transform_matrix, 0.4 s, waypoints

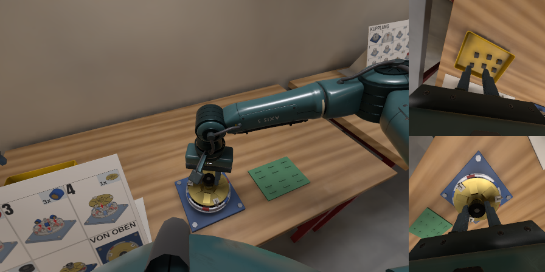R 396 -62 100, -1 1 -100, 25 97 0, 35. L 478 491 167, 2 0 -100, 44 -90 0, 26. Base. Head -8 45. Camera 109 -11 566, 70 -10 -71, -14 -99 0
right matrix: -0.967 0.253 -0.007 0.396 0.253 0.967 0.006 -0.062 0.008 0.004 -1.000 0.100; gripper: 0.035
left matrix: 0.899 0.438 0.016 0.478 0.438 -0.899 0.005 0.491 0.016 0.003 -1.000 0.167; gripper: 0.026
base: 0.000 0.000 0.000
head: -0.136 0.789

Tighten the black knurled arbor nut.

right matrix: -0.364 0.931 -0.005 0.398 0.931 0.364 0.000 -0.062 0.002 -0.005 -1.000 0.101; gripper: 0.000
left matrix: 0.899 0.438 0.016 0.478 0.438 -0.899 0.004 0.492 0.016 0.003 -1.000 0.167
